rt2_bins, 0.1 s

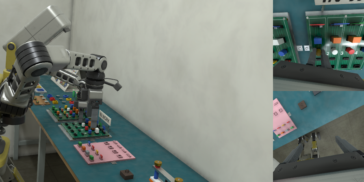R 321 -243 283, 0 0 -100, 0 -100 0, 110. L 366 416 43, 0 0 -100, -2 -100 0, 17. Base. Camera 133 -1406 695, 28 93 -24, 96 -26 12

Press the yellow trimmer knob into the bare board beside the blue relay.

0 128 128 128 128 128 128 0 128 128 125 128 128 128 255 128 128 128
